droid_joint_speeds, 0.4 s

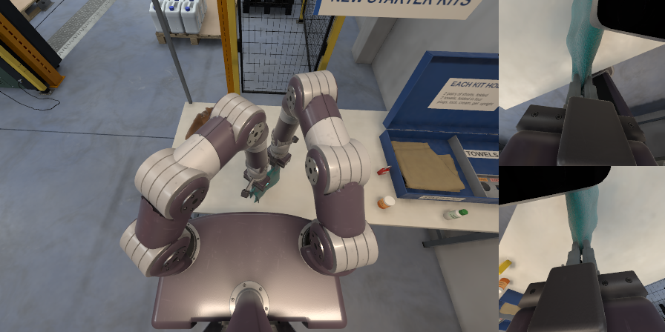R joints -12 51 17 102 -2 12 -127, 419 -118 968, -2 -1 -100, 64 77 -2, 8. L joints -40 39 37 96 4 8 -5, 321 -31 968, 0 -2 -100, -64 -77 1, 10. Torso joints 900. Base. Head 0 62. Camera 7 -1 1757, 47 0 -88, 0 -100 0

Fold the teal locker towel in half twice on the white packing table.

[-0.05, -0.05, 0.04, 0.06, 0.03, -0.03, 0.47, 0.96, 0.18, -0.11, 0.13, 0.01, 0.21, 0.00, -0.84, 0.94, 0.000, 0.000, 0.000, 0.000, 0.00, 0.00]
